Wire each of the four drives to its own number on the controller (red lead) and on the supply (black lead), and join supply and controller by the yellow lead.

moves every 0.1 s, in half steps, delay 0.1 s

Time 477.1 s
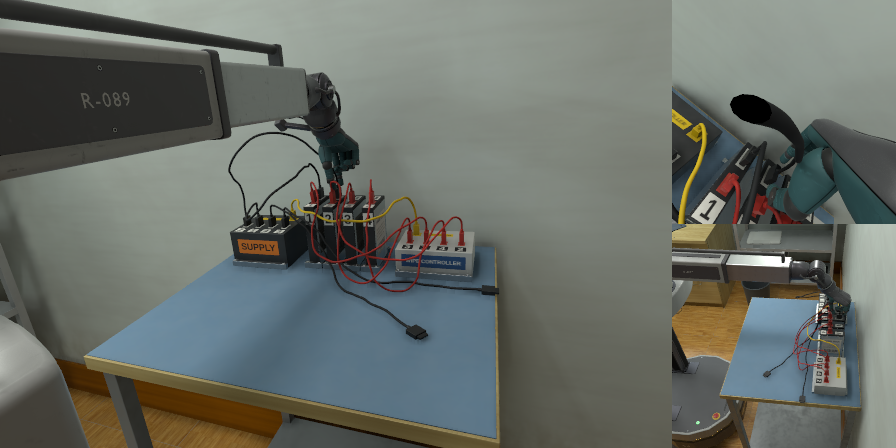C518 R498554478506600495536502593016t515522622i515571623m507536585r491531578l482532570e480502429

R499494502498498488500
Rt500503500l500500501
Rt500504500
hold
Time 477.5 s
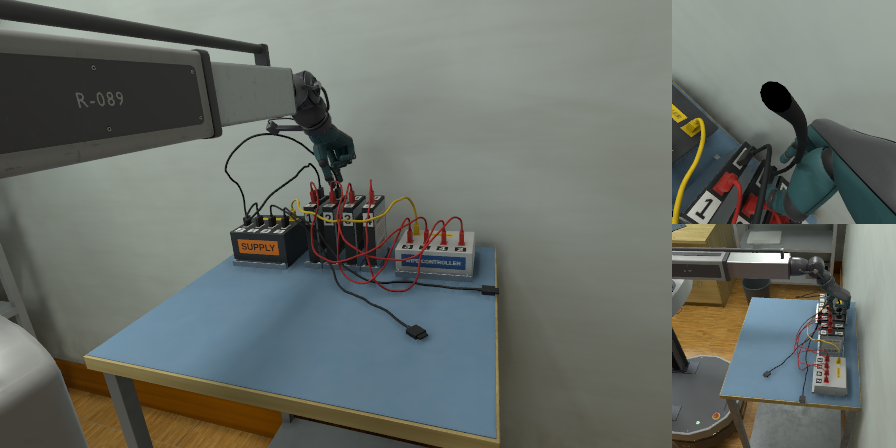C518 R498552478516598494535500594017t515521622i515571623m507537587r491531578l482532570e476502430

hold
hold
R516470494499500497500i500501500
R531442483
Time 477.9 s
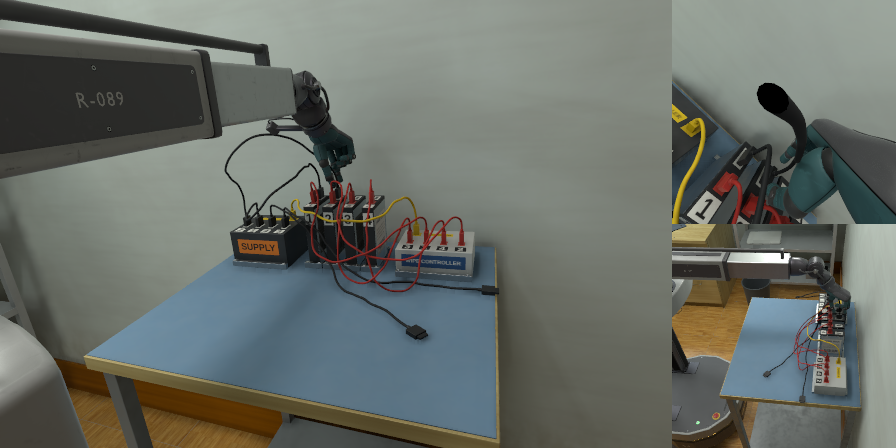C518 R499550478517598494535500594014t515524622i515571623m507537587r491531578l482532570e476500429

R528442460498500495500
R517452435499500493500
R499472415498498495500
R485492402496498494500
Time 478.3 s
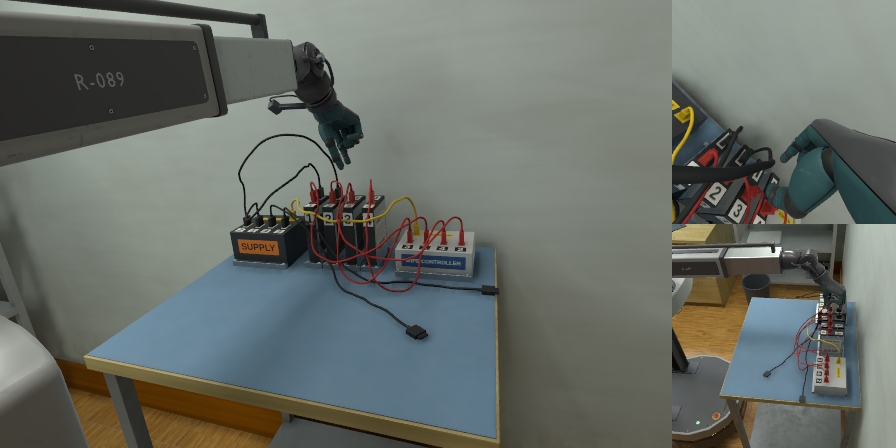C518 R503540467521598494534499594015t515524622i515571623m507537587r491531578l482532570e478492422

R480502398497500492500
R480502398497500492500
R482502399496500494500
R488506401495500491500
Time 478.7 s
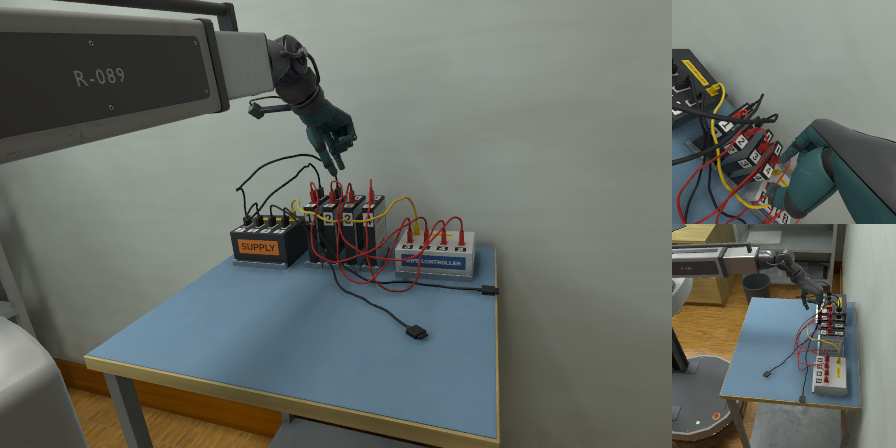C518 R499539444526596492533499594015t515524622i515571623m507537587r491531578l482532570e472492401

R509516408495498487500
R534526416492498483500
R560538441492498479500
R580544467491498476500
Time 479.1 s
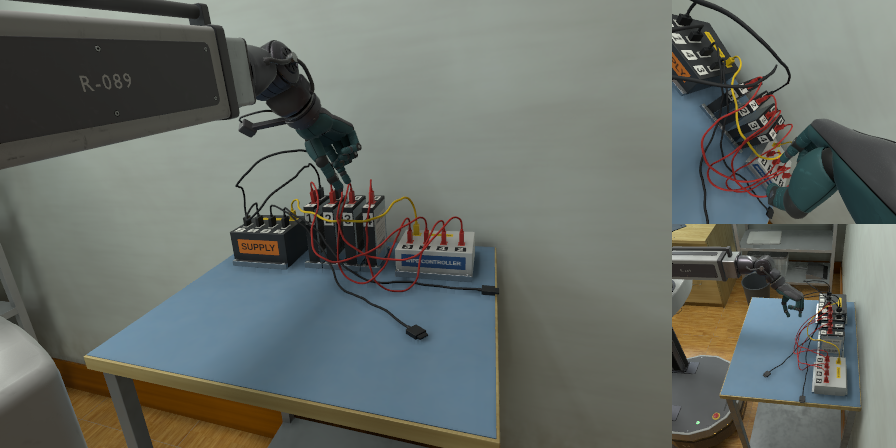C518 R505544424539591489532498595015t515524622i515571623m507537587r491531578l482532570e470498379

R588546481491498476500
R591546487492498477500
R590550488492498477500
R587554489492498477500
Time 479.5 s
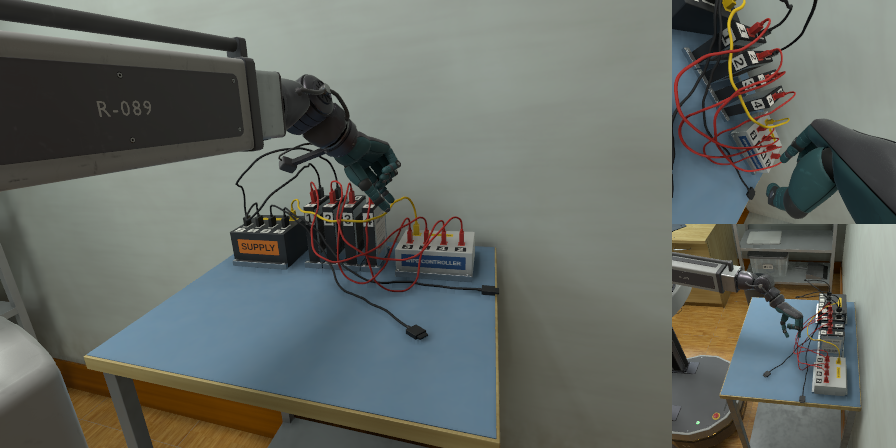C518 R523553420552584484530499595015t515524622i515571623m507537587r491531578l482532570e478506379

R584560492493498475500
R578566496492498477500
R572576500492498479500
R566582504493496480500
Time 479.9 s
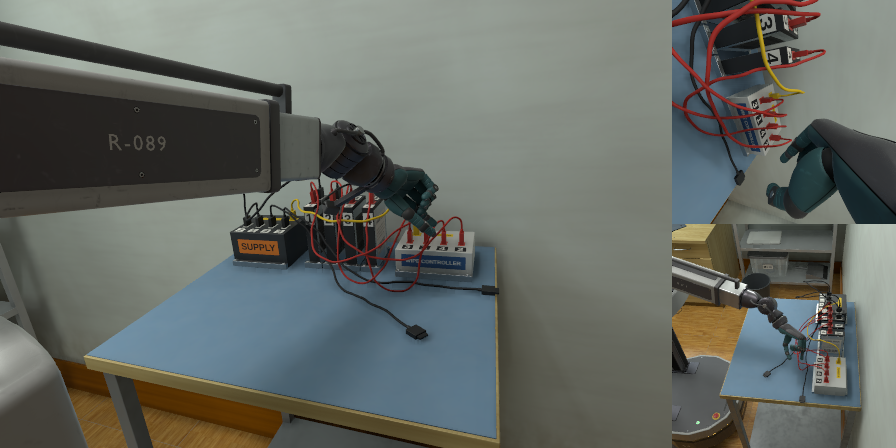C518 R543569418567571480528500596015t515524622i515571623m507537587r491531578l482532570e490525380

R558586507494496482500
R550584510496498485500
R539568510497500488500
R527550507498498490500
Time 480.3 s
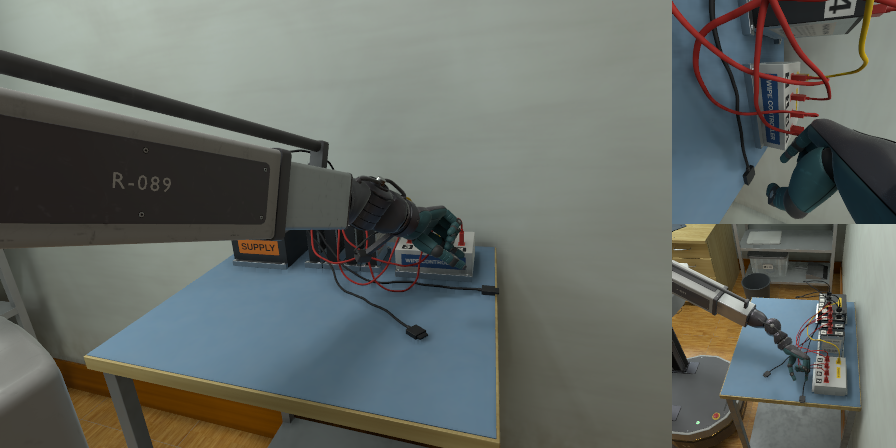C518 R554585419575562479527500596015t515524622i515571623m507537587r491531578l482532570e497543384

R514526504
R506508502
R502502501
hold
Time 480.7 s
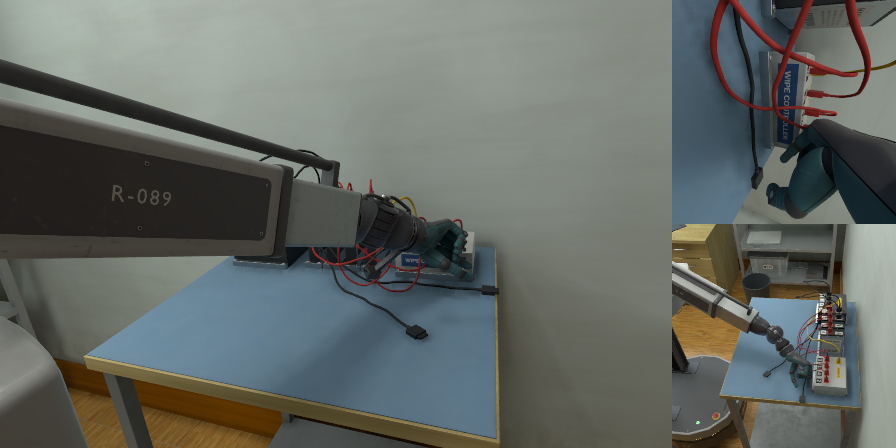C518 R556589420577560479526500597015t515524622i515571623m507537587r491531578l482532570e499546384

hold
R516512498500502500500t500501500i500499500
R531526494500504500500
R534534493500504500500
R527534494
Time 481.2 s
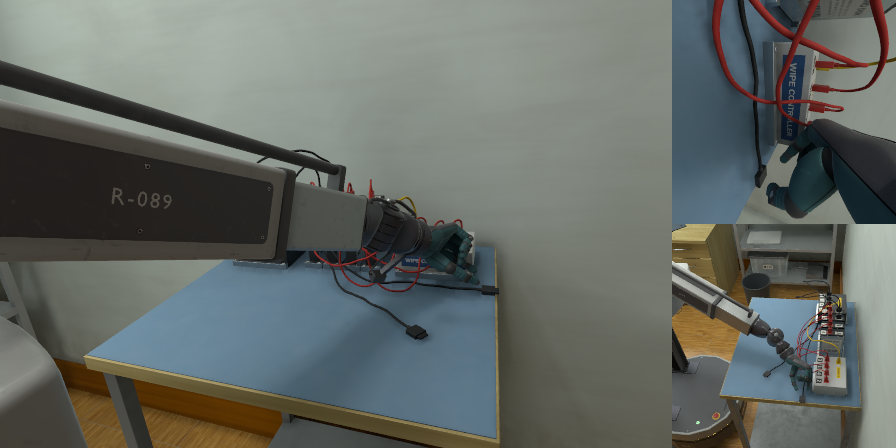C518 R559591419577560478528500596014t515525622i515571623m507537587r491531578l482532570e501549384

R513528499
R504522502
R500512500
hold
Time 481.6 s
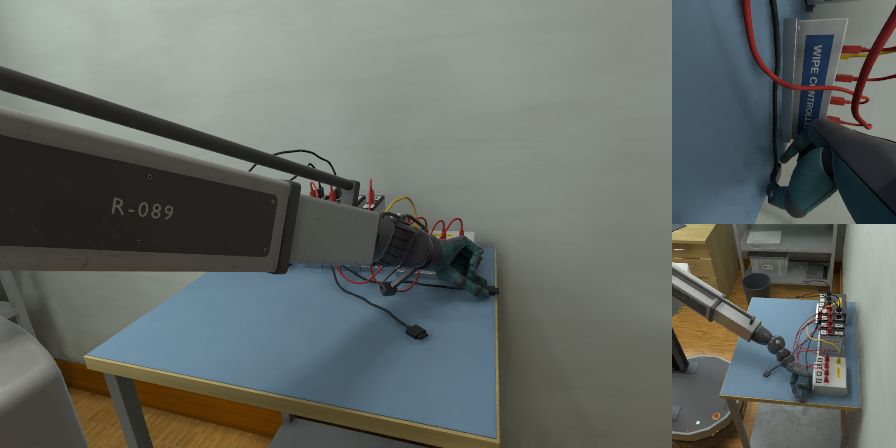C518 R563598418577560478528500596013t514525622i515571623m507537587r491531578l482532570e504554384

hold
Rt502499500
Rt502502500i500496500
R502504501t501505500i500494499
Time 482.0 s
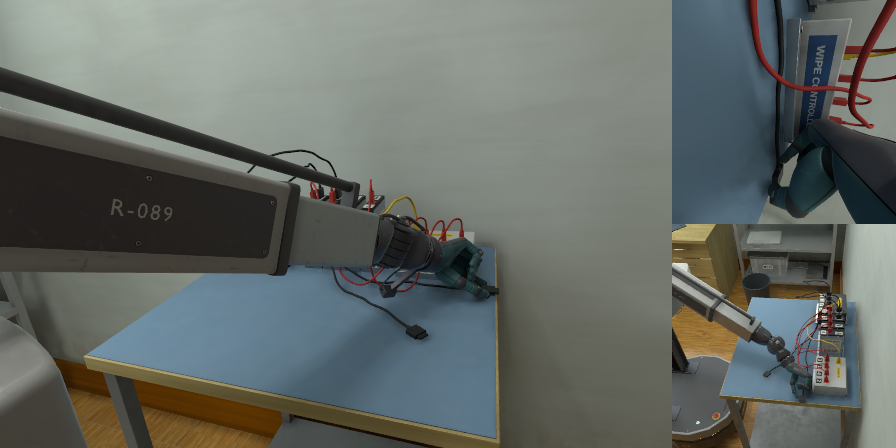C518 R563598418577560477528500596013t513526622i515571623m507537587r491531578l482532570e504555384

R502504501501502503500i500494499
R502504501500502500500t502505500i501495500
R501504503499500497500t502505500i500498500
Rt502503500i500502500
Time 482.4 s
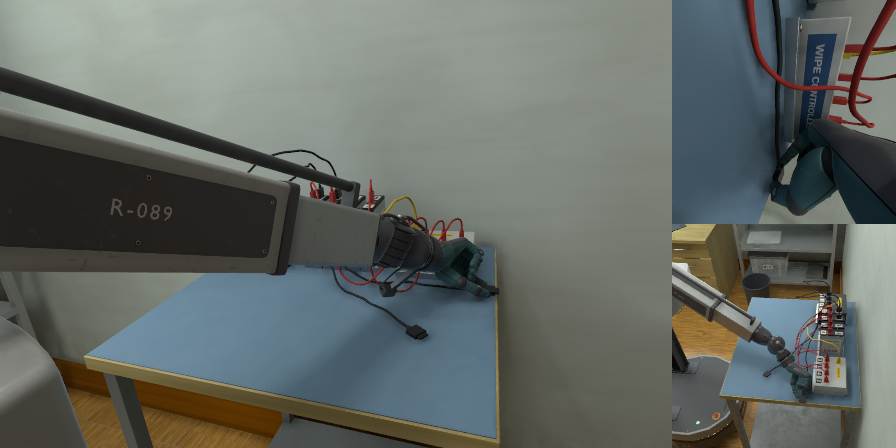C518 R563598418576560477529500596008t513529622i515567623m507537587r491531578l482532570e504555385

Rt503507498i501496500m500499499r500500499l501500500
R502504501501500503500t504515495i502488498m500498496r500499496l501500497
Rt504521491i503480494l502499496
Rt504520492m500498496r500499496
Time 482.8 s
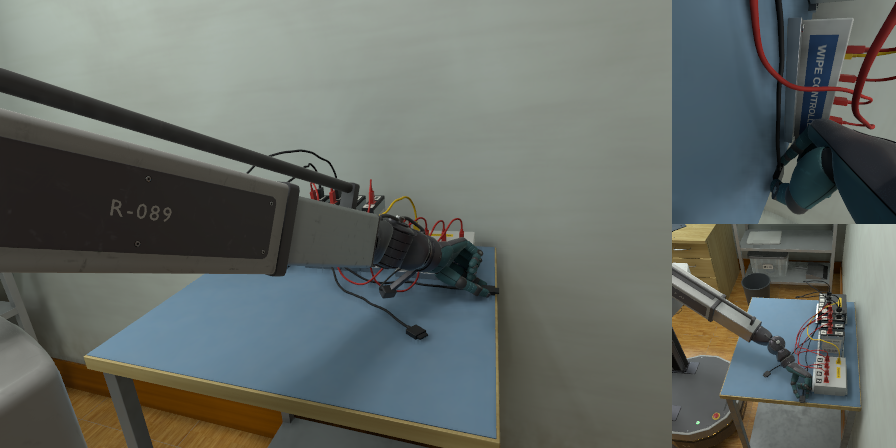C518 R563598418576561477529500596004t513531622i515566623m507535584r491531577l482532569e504555384

Rt504521493i503477494m500498496r500499496l502500496
Rt504520493i504478494m500498496r500499496l501499496
R500502500m500499496r500499496l501499496
R500498500m500499496r500499496l501499496
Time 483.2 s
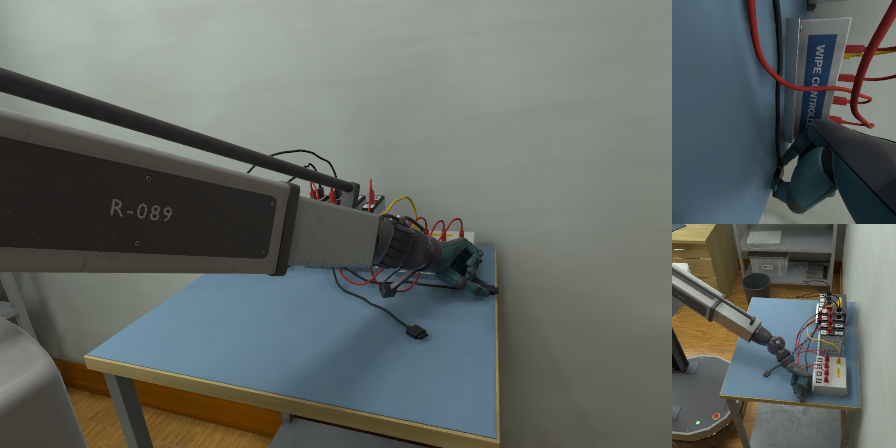C518 R563598418576561477529499596002t513532622i515565623m507533580r492530573l483531564e504555384

R500482500t504522492m500499496r500499496l501500497
R501456498m500499496r500499496l501500497
R485444478t504517494i500487497m500499496r500499496l500500498
R465446450499500502500t504512496i499493498m500500496r500500496
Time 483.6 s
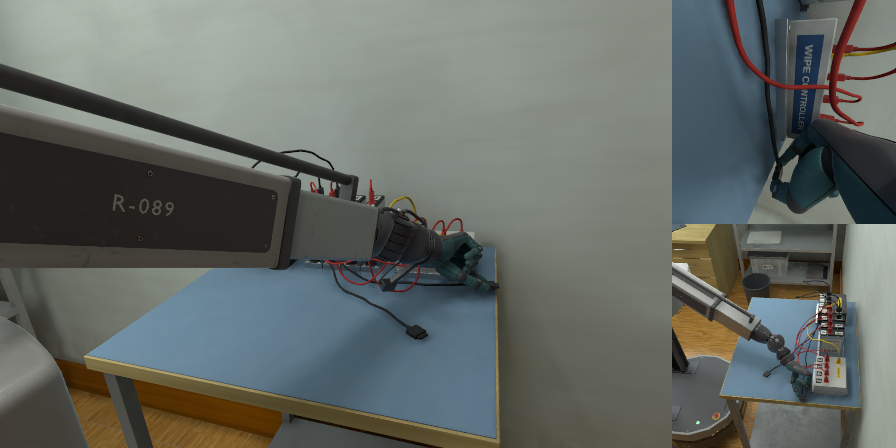C518 R562591417576561477529500596002t513531622i517563623m507532575r492528569l484530559e503547382

R447460430501500503500l500501499
R441474420501500503500t503515495i501491498m500500497r500500497l500501499
R434482420500500504500t502517494i502488497m500500498r500500497
R425484427500500504500t502518494i502485497
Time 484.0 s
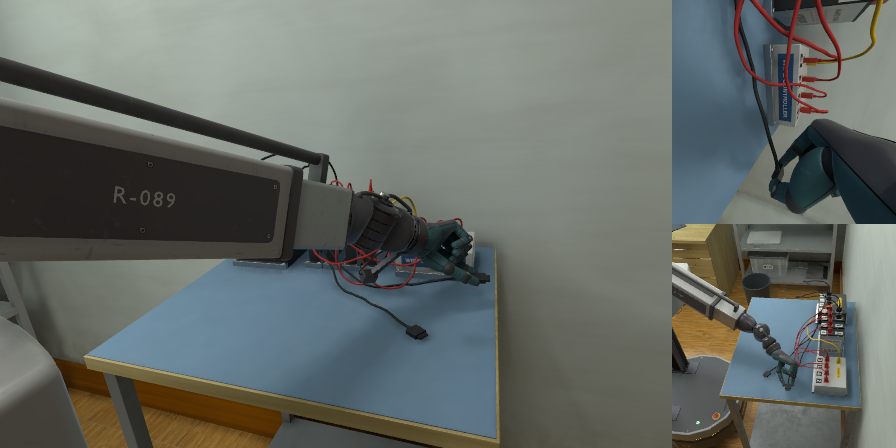C518 R550584401575562478529499596002t515531622i515565623m507532571r492528566l483531557e490540365

R429488457502500505500t502519493i503481495r500501498
R444490498501500507500t502520492i503479494
R452490530501500507500t503521492i504478494r500501498
R451490544501500507500t502518493i503481495
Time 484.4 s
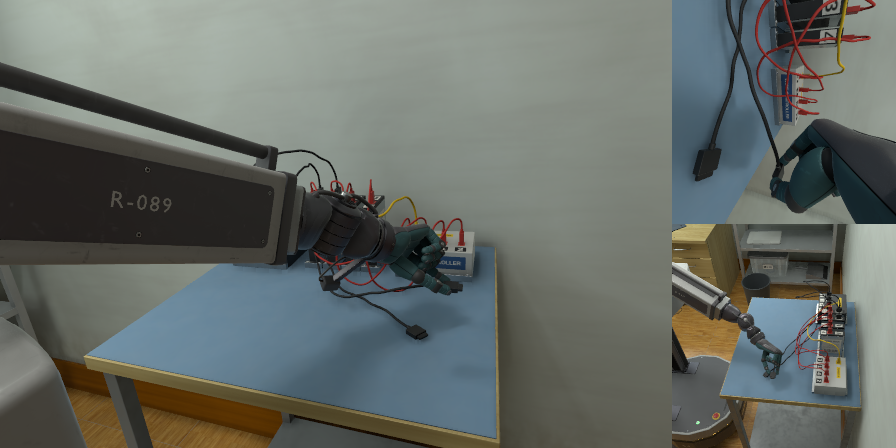C518 R536580395572566479528499596001t514532622i515565623m507532570r492529564l483531556e479535360

R442490549501500507500t501512496i501488497
R434490552501500507500t502509497i500490498
R434490548501500507500
R439490541501500507500
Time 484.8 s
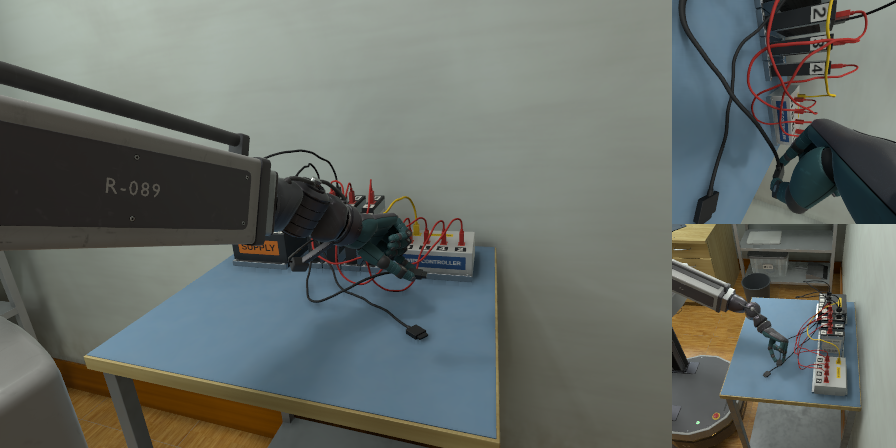C518 R522578406569569480528499596002t514532622i515566623m507532570r492529564l483531556e470532369

R446490535502500505500t502511497i502488498
R447490532502500505500
R443490532502498505500t501510497i501490498
R439488531502498505500
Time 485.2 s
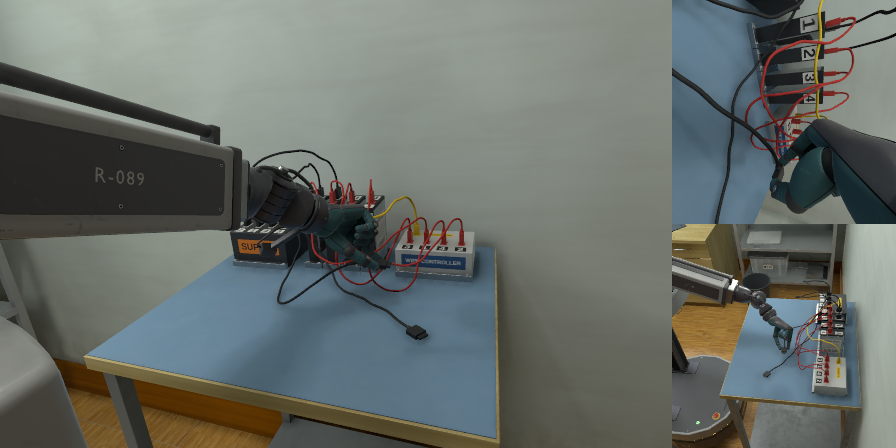C518 R511576412567572481528499596002t514531622i516565623m507532570r492529564l483531556e463530373

R435486529501500507500t502512496
R433484530501500507500
R436484527501500507500
R439484522501500507500
